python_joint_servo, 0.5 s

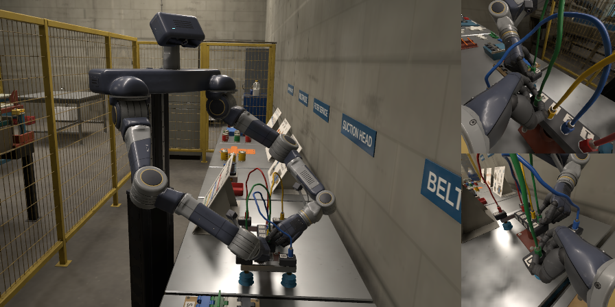R joints 19 56 -93 39 128 -75 -59, 428 -19 954, -65 21 -73, 25 97 6, 4, tips 22 33 105, 19 60 107, 7 45 62, -10 43 56, -22 42 51. L joints 25 58 -94 36 127 -87 -64, 427 98 969, -69 -16 -71, -18 98 -4, 5, tips 23 -33 106, 18 -59 107, 7 -45 62, -10 -44 56, -22 -42 51. Torso joints 772. Base. Camera 1161 -911 1569, -66 72 -23, 73 68 2
right.servo_j([0.335, 0.971, -1.622, 0.684, 2.237, -1.307, -1.036])
right.gripper.move(0.004)
right.move_thumb(0.022, 0.033, 0.105)
right.move_index(0.019, 0.060, 0.107)
right.move_middle(0.007, 0.045, 0.062)
right.move_ring(-0.010, 0.043, 0.056)
right.move_little(-0.022, 0.042, 0.051)
left.servo_j([0.437, 1.015, -1.637, 0.626, 2.215, -1.519, -1.121])
left.gripper.move(0.005)
left.move_thumb(0.023, -0.033, 0.106)
left.move_index(0.018, -0.059, 0.107)
left.move_middle(0.007, -0.045, 0.062)
left.move_ring(-0.010, -0.044, 0.056)
left.move_little(-0.022, -0.042, 0.051)
torso.move(0.772)
base.move(0.000, 0.000, 0.000)

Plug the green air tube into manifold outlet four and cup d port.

right.servo_j([0.333, 0.968, -1.621, 0.678, 2.236, -1.309, -1.041])
right.gripper.move(0.020)
right.move_thumb(0.017, 0.021, 0.108)
right.move_index(0.018, 0.069, 0.107)
right.move_middle(0.007, 0.044, 0.069)
right.move_ring(-0.010, 0.042, 0.061)
right.move_little(-0.021, 0.040, 0.055)
left.servo_j([0.434, 1.011, -1.638, 0.620, 2.213, -1.519, -1.122])
left.gripper.move(0.018)
left.move_thumb(0.019, -0.024, 0.107)
left.move_index(0.017, -0.070, 0.108)
left.move_middle(0.007, -0.043, 0.070)
left.move_ring(-0.010, -0.042, 0.060)
left.move_little(-0.021, -0.040, 0.055)
